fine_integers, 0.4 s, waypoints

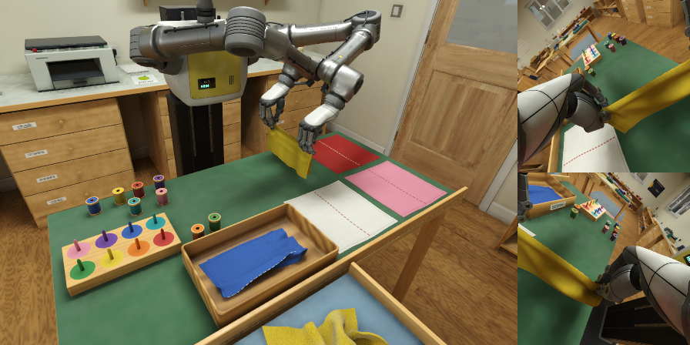R 333 121 908, 0 0 -100, 0 -100 0, 0, tips 17 43 134, 27 55 136, 6 51 135, -11 51 131. L 542 120 907, 0 0 -100, 1 100 0, 0, tips 18 -47 131, 25 -62 134, 6 -54 136, -11 -53 132. Base. Camera 1156 -494 1360, -69 47 -55, 55 84 4
33299,12086,90839,31415,-74,-14,0,1720,4257,13437,2671,5466,13590,570,5087,13512,-1120,5066,13080,54249,12032,90742,-94,-31415,-36,0,1826,-4712,13106,2480,-6188,13354,553,-5388,13605,-1131,-5253,13174,0,0,0

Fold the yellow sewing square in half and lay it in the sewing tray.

33215,12178,93210,31395,-77,-16,0,2320,8452,11137,1751,2850,12287,525,3894,12809,-1120,5083,13089,54240,12126,93146,-85,-31390,-43,0,2114,-7625,11483,2215,-4541,12638,551,-3929,12806,-1131,-5246,13175,5,8,0
